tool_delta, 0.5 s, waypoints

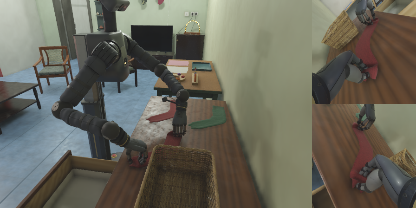R -81 629 722, 6 100 -2, 93 -5 36, 27, tips 14 9 124, 21 50 125, 4 52 125, -12 52 122, -28 55 109. L 112 629 928, -1 100 -3, 23 4 97, 6, tips 15 -31 125, 21 -50 126, 4 -53 125, -12 -52 122, -28 -54 109. Base. Camera 1445, 0 43 90, 100 0 0

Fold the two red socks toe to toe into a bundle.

R499508502499500500473t502524498i499492497m500493499r500496500l501494500 L500492504500500500494t501485497i500507497m500506498r500506500l501505500 B500500500
